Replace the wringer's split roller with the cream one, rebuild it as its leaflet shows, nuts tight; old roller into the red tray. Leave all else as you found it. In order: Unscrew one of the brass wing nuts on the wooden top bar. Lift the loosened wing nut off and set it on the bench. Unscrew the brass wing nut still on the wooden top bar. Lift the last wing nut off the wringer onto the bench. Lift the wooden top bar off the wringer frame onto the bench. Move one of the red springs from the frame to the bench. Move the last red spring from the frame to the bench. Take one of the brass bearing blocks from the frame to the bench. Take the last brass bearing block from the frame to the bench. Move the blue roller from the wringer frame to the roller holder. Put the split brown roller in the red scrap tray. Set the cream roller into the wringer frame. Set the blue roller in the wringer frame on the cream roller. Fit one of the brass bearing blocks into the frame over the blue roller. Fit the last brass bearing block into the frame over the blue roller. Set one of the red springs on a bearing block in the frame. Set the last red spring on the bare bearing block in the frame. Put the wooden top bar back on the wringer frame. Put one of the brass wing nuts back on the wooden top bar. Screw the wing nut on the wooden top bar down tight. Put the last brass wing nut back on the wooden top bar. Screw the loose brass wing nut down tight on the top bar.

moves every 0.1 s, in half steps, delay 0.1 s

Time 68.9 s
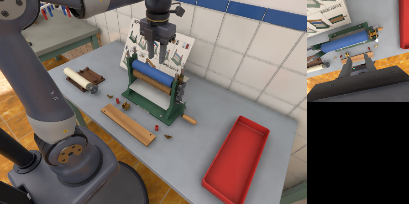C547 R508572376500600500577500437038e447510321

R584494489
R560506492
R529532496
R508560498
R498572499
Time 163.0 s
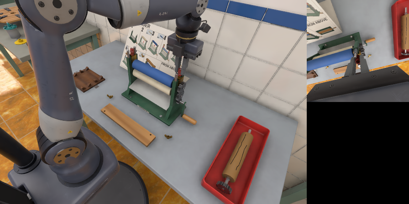C547 R525586374500600500578500437015e457513326

R500510500
R500510500
R501506498
R499502497
hold
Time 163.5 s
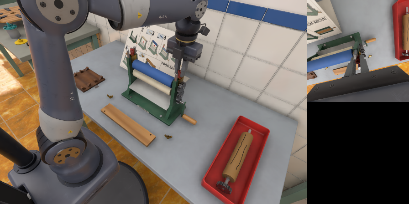C547 R525588374500600500578500437015e458513327

hold
hold
R500500500500500500540
R500500500500500500540
R498500499500500500540
R498500499500500500540
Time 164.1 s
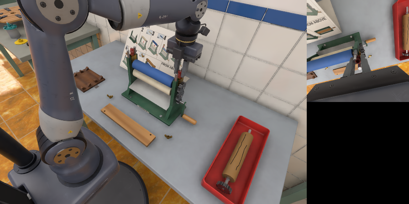C547 R525588375500600500578500437029e458513327

R500500500500500500540
R501500498
hold
hold
R498498499
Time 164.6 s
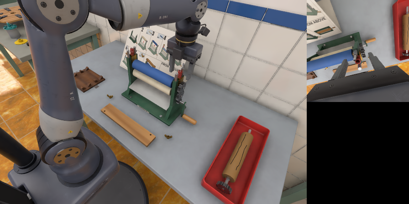C547 R525588374500600500578500437073e458513327

hold
R498488499
R500472500
R500450500501498498500
R499426497501494498500
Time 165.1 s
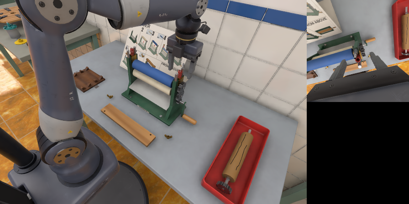C547 R525584375500600500578500437074e457513326

R493416496500488500500
R483422493499478502500
R466436489500470500500
R450446485500468500500
R436458481500466500500
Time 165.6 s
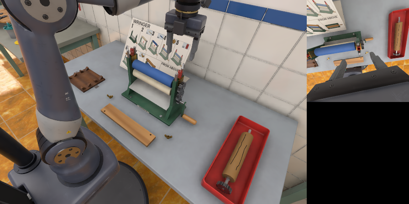C547 R520564373500600500588500453074e450511322

R426470477500466500500
R419480474500464500500
R417488473499464502500
R419498474499464502500
R420510475499464502500
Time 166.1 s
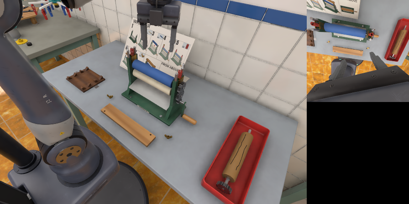C547 R499558366500600500599500485074e434509310

R422524476500464500500
R428538478500466500500
R438552480500464500500
R451564484499464502500
R458574487499464502500
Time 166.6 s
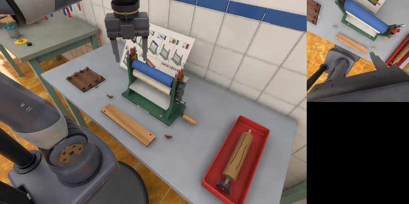C547 R480568361501600500598499519074e422510297

R466578489500464500500
R474580492502464501500
R482582495502466501500
R486584496500466500500
R489586495500464500500
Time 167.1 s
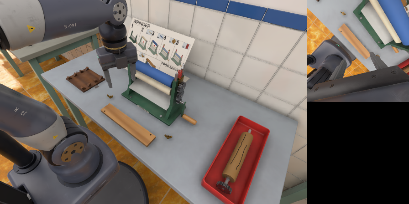C547 R472590358500600500586500550074e421511294

R492582497500464500500
R496578499500466500500
R498570499500472500500
R498554499500478500500
R498536499500484500500
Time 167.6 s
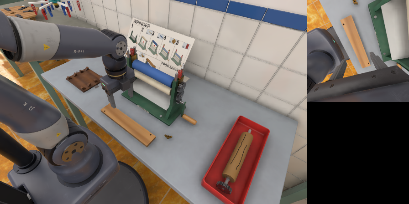C547 R470612358500600500567500574074e427509301

hold
hold
hold
hold
R502518501
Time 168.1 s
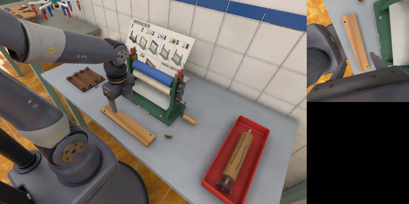C547 R470615358500600500563500577074e427509302

R500540500
R500568500
R500586500
R500590500
R501578498
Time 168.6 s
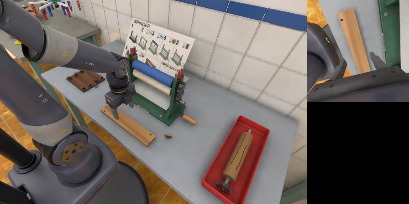C547 R470631358500600500563500577074e438509316

R501562498
R500548500
R500534500
R500522500
R501510498
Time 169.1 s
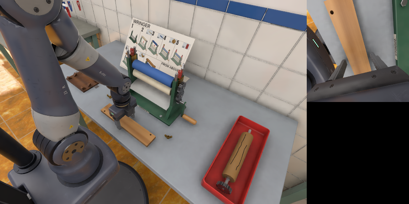C547 R470645358500600500563500577074e447511328

hold
hold
hold
R500500500500500500460
R500500500500500500460
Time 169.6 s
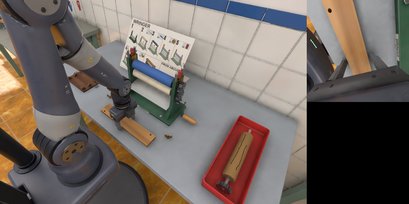C547 R470646358500600500563500577070e448512328

R500498500500500500460
R500498500500500500460
R501500498500500500490
R501500498500500500490
R499488497500500500490
R500468500
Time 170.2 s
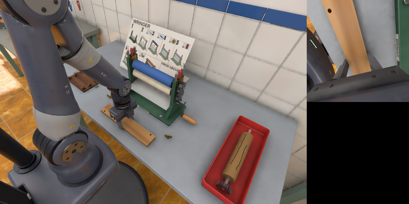C547 R470646358500600500563500577058e447511327

R500446500
R502426501
R503410502
R505398503
R506392506
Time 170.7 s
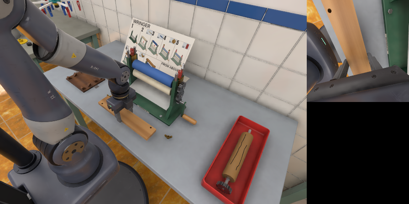C547 R470627358500600500563500577058e433509309

R508392510
R513394513
R517396518
R520396523
R524400528
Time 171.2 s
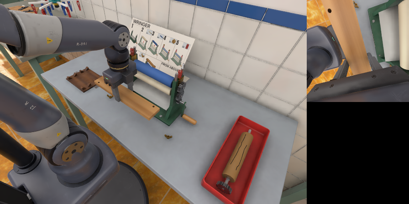C547 R473598362500600500563500577058e425510299

R531406536
R539412546
R549424557
R555440566
R562462573
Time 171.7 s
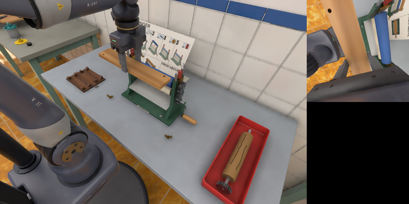C547 R483574374500600500563500577058e434509310

R566480578
R562498573
R550510558
R535520538
R517524518
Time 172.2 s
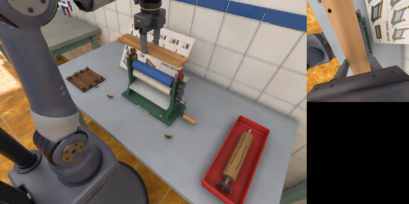C547 R499572393500600499563501578058e448511327

R506520506
hold
hold
hold
hold
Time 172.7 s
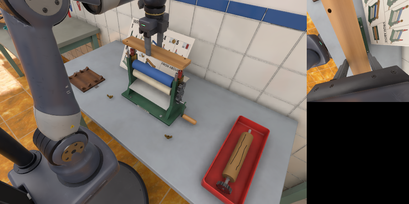C547 R500576395500600500563500577058e448512328

R499498497
R498498496
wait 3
R501500498
R499502497
R498504499
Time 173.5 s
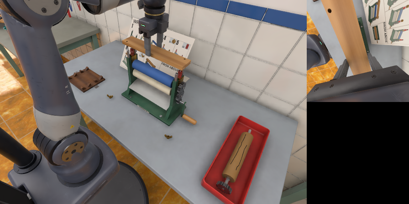C547 R500576394500600500563500577058e448512328

R498506499
R500508500
R501508498
R499508497
R499508497
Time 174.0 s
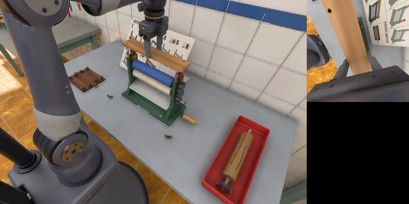C547 R500579394500600500563500577058e448512328

R500506500
R500508500
R499508497
R499508497
R499508497
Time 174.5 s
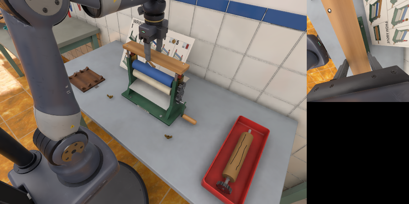C547 R500581394500600500563500577058e448512328

R501508498
R501504498
hold
hold
R498502499500500500511
hold
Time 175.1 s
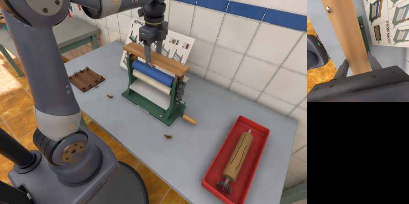C547 R500582394500600500563500577059e448512329

hold
hold
R501488498
R501472498
R501460496500502500500
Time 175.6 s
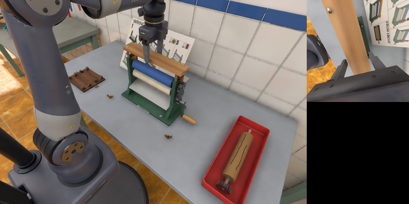C547 R500580394500600500563500577069e448512328

R502454489500508500500
R508458474500514500500
R514468454500518500500
R520478434500522500500
R525490416500528500500
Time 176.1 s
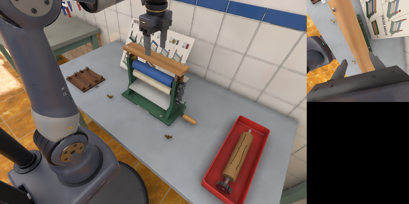C547 R503570385500600500573500568069e446510323

R529502406500530500500
R530514402500530500500
R529530404500532500500
R527544412500532500500
R525558420498532499500
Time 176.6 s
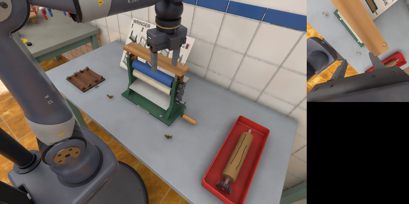C547 R511576360500600501590500543069e440509314

R521572430498530499500
R519582440498530499500
R515588452498532499500
R511594462500532500500
R508598470500532500500
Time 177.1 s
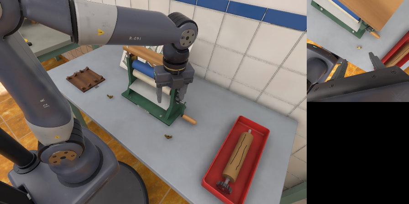C547 R515599345500600501599500515069e443509314

R508598477500530500500
R505600482500530500500
R503596488498530499500
R503588492498528499500
R501574496500522500500
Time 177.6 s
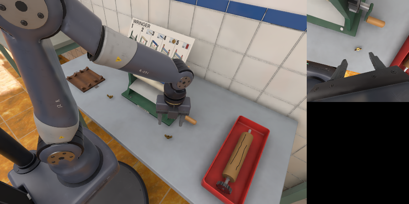C547 R517626341500600500599500486069e457512318

R499558497500518500500
R500536500501512498500
R498516499
R498502499
hold
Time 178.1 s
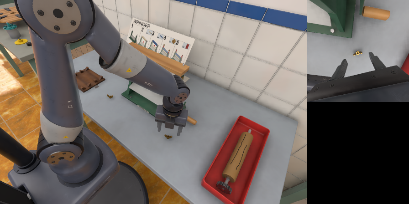C547 R517635340500600500597500477069e463514320

hold
hold
hold
R502498501
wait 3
R499516502500500500476
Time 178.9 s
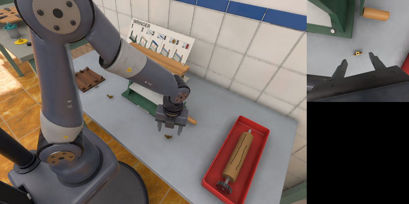C547 R517634341500600500597500477069e463514320

R499532502
R500540500
R498542499
R498534499
R500522500
